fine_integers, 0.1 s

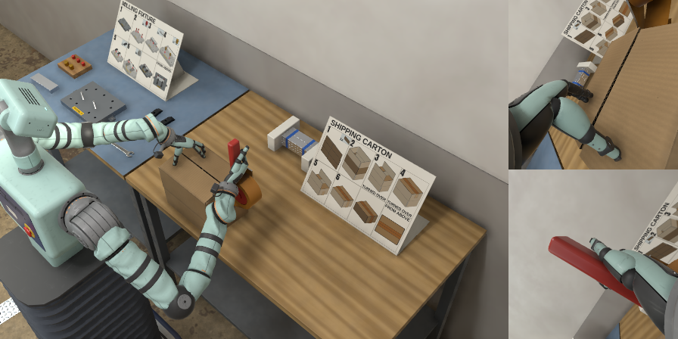R 488 -253 376, 35 85 39, 92 -40 4, 0, tips 55 80 67, 18 39 70, 4 39 63. L 470 -53 204, 4 -1 -100, -90 44 -4, 81, tips 12 11 103, 18 -89 104, 3 -90 105. Base. Camera -327 -1245 1643, 46 50 -73, 70 -71 -5
48833,-25291,37573,-11173,-7852,-17428,0,5512,8003,6652,1812,3880,6968,373,3854,6324,46968,-5331,20416,-16420,26467,-410,8060,1181,1113,10296,1772,-8914,10420,348,-9019,10457,0,0,0

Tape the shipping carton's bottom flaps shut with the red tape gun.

48879,-23579,37593,-11253,-7914,-17373,0,5383,8025,6723,1817,3752,6510,387,3888,5772,46981,-5234,19469,-16464,26477,-363,8060,1252,1029,10358,1759,-8850,10473,318,-8962,10513,1,0,0
